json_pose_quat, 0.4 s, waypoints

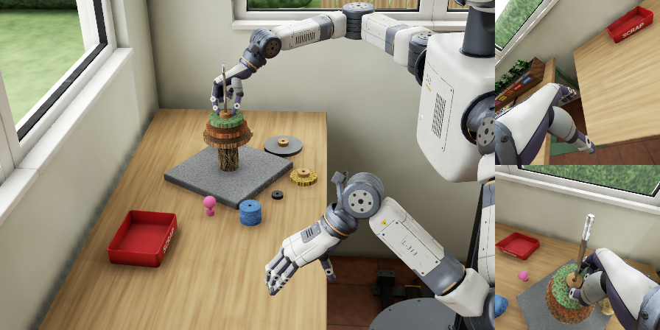R 593 -353 210, 11 45 -88, 97 -24 0, 15, tips 15 25 124, 16 68 125, 6 44 69, -9 40 62, -21 40 56. L 492 320 161, 0 0 -100, -100 0 0, 96, tips 15 12 123, 21 -106 124, 4 -106 125, -13 -107 122, -28 -104 102. Base. Camera 658 1204 958, -7 -86 -51, -99 10 -3
{"right": {"position": [0.593, -0.353, 0.210], "rotation": [0.150, -0.764, -0.599, -0.189], "gripper": 0.015, "thumb": [0.015, 0.025, 0.124], "index": [0.016, 0.068, 0.125], "middle": [0.006, 0.044, 0.069], "ring": [-0.009, 0.040, 0.062], "little": [-0.021, 0.040, 0.056]}, "left": {"position": [0.492, 0.320, 0.161], "rotation": [0.000, -0.707, 0.707, 0.000], "gripper": 0.096, "thumb": [0.015, 0.012, 0.123], "index": [0.021, -0.106, 0.124], "middle": [0.004, -0.106, 0.125], "ring": [-0.013, -0.107, 0.122], "little": [-0.028, -0.104, 0.102]}, "base": [0.000, 0.000, 0.000]}

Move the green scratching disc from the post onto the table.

{"right": {"position": [0.593, -0.353, 0.263], "gripper": 0.000, "thumb": [0.017, 0.050, 0.116], "index": [0.019, 0.044, 0.117], "middle": [0.006, 0.044, 0.065], "ring": [-0.009, 0.040, 0.058], "little": [-0.021, 0.040, 0.054]}, "left": {"position": [0.492, 0.320, 0.162]}}
